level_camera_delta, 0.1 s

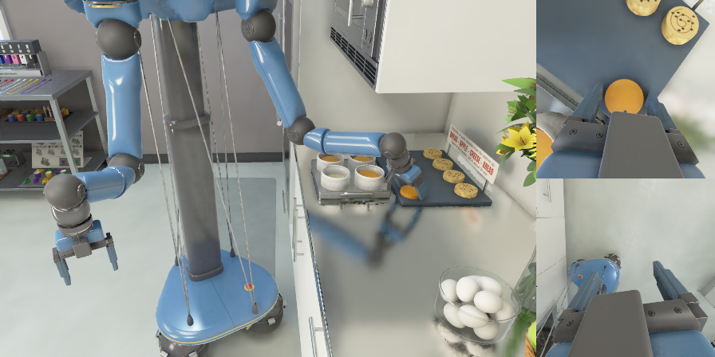R -429 635 669, 0 100 0, -89 0 -46, 94. L 465 649 1053, 49 83 27, 49 0 -87, 78. Base. Camera 680, -1 50 87, 100 1 0

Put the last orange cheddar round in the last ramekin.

R500500500 L501500500500500500486 B500500500
